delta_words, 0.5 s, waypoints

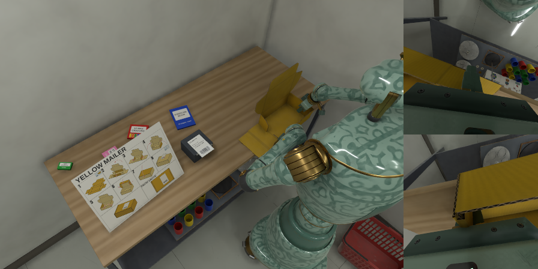R 571 1239 1097, -22 94 26, -76 0 -65, 9. L 415 1212 817, -2 95 31, -72 20 -67, 0. Base. Camera 2057, 1 80 60, 100 -1 0

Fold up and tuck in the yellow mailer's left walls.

R left 1 down 6 tipleft 1 close 2 L left 19 up 1 away 42 tipleft 1 open 2 B500500500
